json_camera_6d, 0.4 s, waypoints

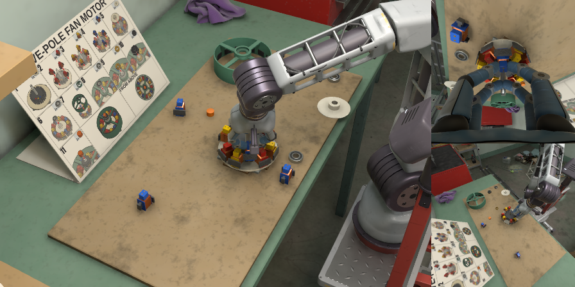R 77 -15 1304, 0 37 93, -100 3 -1, 9, tips 19 -11 147, 18 13 146, -18 5 144, -18 -6 144. Base. Camera 1005, -1 -72 -70
{"arm": {"position": [0.077, -0.015, 1.304], "rotation": [0.031, 0.927, -0.374, -1.000, 0.029, -0.011], "gripper": 0.009, "thumb": [0.019, -0.011, 0.147], "index": [0.018, 0.013, 0.146], "middle": [-0.018, 0.005, 0.144], "ring": [-0.018, -0.006, 0.144]}, "base": [0.000, 0.000, 0.000]}

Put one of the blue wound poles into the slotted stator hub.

{"arm": {"position": [0.079, -0.001, 1.317], "rotation": [0.031, 0.930, -0.367, -1.000, 0.029, -0.011], "gripper": 0.000, "thumb": [0.019, -0.001, 0.143], "index": [0.018, -0.002, 0.140], "middle": [-0.018, -0.003, 0.140], "ring": [-0.018, 0.001, 0.140]}, "base": [0.000, 0.000, 0.000]}
